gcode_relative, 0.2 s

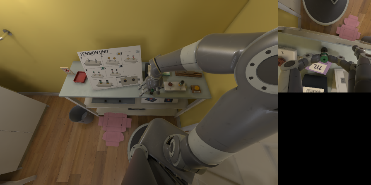R 332 292 58, 0 0 -100, -65 76 0, 20, tips 0 -24 159, 30 95 176, 0 19 160, -30 94 176. Camera -8 190 712, 37 24 -90, 54 -84 0

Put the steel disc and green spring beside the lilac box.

G91 G1 X1.3 Y-0.3 Z-14.6 A0.0 B0.0 C0.0 S5.0
